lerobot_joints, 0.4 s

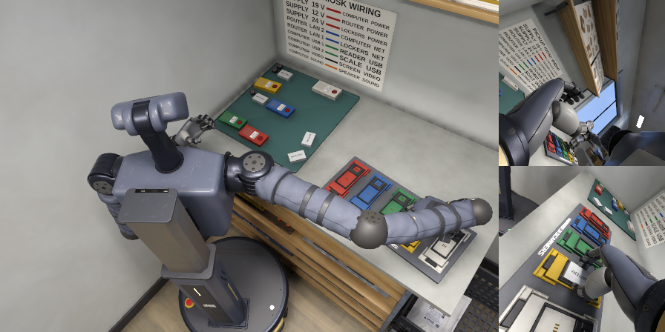R joints 89 123 -107 56 133 -94 -120, 55 -710 49, 0 0 -100, 66 75 0, 35, tips 16 21 124, 24 71 126, 6 71 125, -10 43 56, -22 41 51. L joints -7 12 -21 137 111 -46 18, 268 -23 281, -52 -77 38, -85 41 -34, 52, tips 15 -14 124, 21 -80 125, 4 -80 125, -12 -81 122, -27 -83 109. Torso joints 621. Base. Camera -494 -379 1154, 57 17 -80, 9 -99 -15
{"right_j1.pos": 89.2, "right_j2.pos": 123.2, "right_j3.pos": -107.1, "right_j4.pos": 55.9, "right_j5.pos": 133.2, "right_j6.pos": -94.0, "right_j7.pos": -120.2, "right_grip.pos": 36, "right_thumb_x.pos": 15.7, "right_thumb_y.pos": 21.2, "right_thumb_z.pos": 124.5, "right_index_x.pos": 23.7, "right_index_y.pos": 70.9, "right_index_z.pos": 125.7, "right_middle_x.pos": 6.1, "right_middle_y.pos": 70.9, "right_middle_z.pos": 125.1, "right_ring_x.pos": -10.0, "right_ring_y.pos": 43.1, "right_ring_z.pos": 55.6, "right_little_x.pos": -21.7, "right_little_y.pos": 41.3, "right_little_z.pos": 50.7, "left_j1.pos": -7.1, "left_j2.pos": 11.8, "left_j3.pos": -21.5, "left_j4.pos": 136.5, "left_j5.pos": 110.6, "left_j6.pos": -45.6, "left_j7.pos": 18.0, "left_grip.pos": 54, "left_thumb_x.pos": 15.1, "left_thumb_y.pos": -13.5, "left_thumb_z.pos": 124.1, "left_index_x.pos": 21.0, "left_index_y.pos": -80.5, "left_index_z.pos": 125.4, "left_middle_x.pos": 4.0, "left_middle_y.pos": -80.3, "left_middle_z.pos": 125.1, "left_ring_x.pos": -12.5, "left_ring_y.pos": -80.8, "left_ring_z.pos": 121.6, "left_little_x.pos": -27.4, "left_little_y.pos": -82.7, "left_little_z.pos": 109.1, "t1.pos": 620.8, "forward.pos": 0.0, "left.pos": 0.0, "turn_left.pos": 0.0}

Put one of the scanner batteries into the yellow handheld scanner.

{"right_j1.pos": 89.0, "right_j2.pos": 123.3, "right_j3.pos": -106.8, "right_j4.pos": 56.1, "right_j5.pos": 133.1, "right_j6.pos": -94.0, "right_j7.pos": -120.0, "right_grip.pos": 45, "right_thumb_x.pos": 15.6, "right_thumb_y.pos": 16.4, "right_thumb_z.pos": 124.8, "right_index_x.pos": 23.7, "right_index_y.pos": 75.9, "right_index_z.pos": 125.9, "right_middle_x.pos": 6.2, "right_middle_y.pos": 75.8, "right_middle_z.pos": 125.4, "right_ring_x.pos": -10.1, "right_ring_y.pos": 43.4, "right_ring_z.pos": 55.4, "right_little_x.pos": -21.3, "right_little_y.pos": 41.3, "right_little_z.pos": 50.7, "left_j1.pos": -7.0, "left_j2.pos": 11.8, "left_j3.pos": -21.5, "left_j4.pos": 136.6, "left_j5.pos": 110.6, "left_j6.pos": -45.6, "left_j7.pos": 18.1, "left_grip.pos": 54, "left_thumb_x.pos": 15.2, "left_thumb_y.pos": -12.8, "left_thumb_z.pos": 124.0, "left_index_x.pos": 21.0, "left_index_y.pos": -80.4, "left_index_z.pos": 125.0, "left_middle_x.pos": 4.0, "left_middle_y.pos": -80.2, "left_middle_z.pos": 124.8, "left_ring_x.pos": -12.5, "left_ring_y.pos": -80.5, "left_ring_z.pos": 121.6, "left_little_x.pos": -28.0, "left_little_y.pos": -83.5, "left_little_z.pos": 109.7, "t1.pos": 620.7, "forward.pos": 0.0, "left.pos": 0.0, "turn_left.pos": 0.0}
